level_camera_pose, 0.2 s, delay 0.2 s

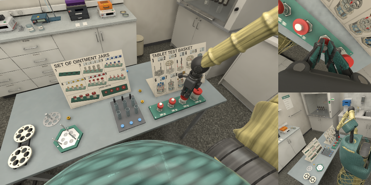R 297 623 490, -1 100 2, 72 -1 70, 13. Base. Head -20 51. Camera 1601, 0 78 62, 100 0 0
R574656373499600502572499570013 B500500500 E500500

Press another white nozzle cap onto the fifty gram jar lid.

R574656372499600501572500570034
